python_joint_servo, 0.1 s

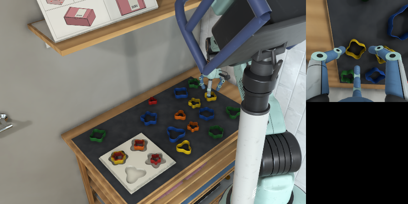R joints 34 53 65 3 58 -99, 524 -363 925, -1 0 -100, 44 90 -1, 65, tips 0 -41 147, 35 20 147, -35 21 147. Torso joints 312. Base. Camera -254 628 1823, 62 -49 -62, -64 -77 -3
arm.servo_j([0.596, 0.933, 1.135, 0.049, 1.008, -1.735])
arm.gripper.move(0.065)
arm.move_thumb(0.000, -0.041, 0.147)
arm.move_index(0.035, 0.020, 0.147)
arm.move_middle(-0.035, 0.021, 0.147)
torso.move(0.312)
base.move(0.000, 0.000, 0.000)

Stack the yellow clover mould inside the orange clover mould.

arm.servo_j([0.598, 0.933, 1.137, 0.056, 1.006, -1.742])
arm.move_index(0.036, 0.020, 0.147)
